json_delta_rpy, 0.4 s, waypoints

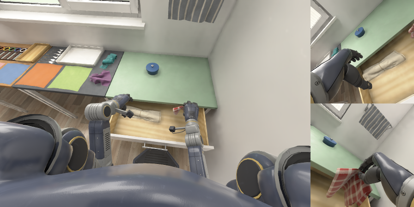R 425 -144 922, 64 0 -77, 77 0 64, 0, tips 16 41 122, 20 56 125, 4 55 124, -12 51 122, -28 77 109. L 359 203 963, 7 -1 -100, -99 11 -7, 89, tips 15 5 124, 21 -99 125, 4 -99 125, -12 -100 121, -27 -97 106. Base. Head 7 60. Camera 96 8 1506, 49 6 -87, 12 -99 0

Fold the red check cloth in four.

{"right": {"position": {"x": 1.3, "y": -0.5, "z": -0.5}, "rotation": {"roll": 0.0, "pitch": 0.1, "yaw": 0.0}, "thumb": {"thumb_x": 1.1, "thumb_y": 12.2, "thumb_z": -5.1}, "index": {"index_x": -0.4, "index_y": -9.6, "index_z": -3.5}, "middle": {"middle_x": -0.6, "middle_y": -2.5, "middle_z": -0.9}, "ring": {"ring_x": 0.0, "ring_y": 0.8, "ring_z": 0.0}, "little": {"little_x": 0.0, "little_y": -0.8, "little_z": 0.0}}, "left": {"position": {"x": 1.4, "y": -0.4, "z": -0.4}, "rotation": {"roll": 0.0, "pitch": 0.1, "yaw": 0.0}, "thumb": {"thumb_x": 0.1, "thumb_y": -0.3, "thumb_z": 0.0}, "index": {"index_x": 0.0, "index_y": 0.4, "index_z": 0.0}, "middle": {"middle_x": 0.0, "middle_y": -0.2, "middle_z": 0.0}, "little": {"little_x": -0.5, "little_y": -2.2, "little_z": -1.2}}, "base": {"forward": -0.4, "left": 0.2, "turn_left": 0.0}}
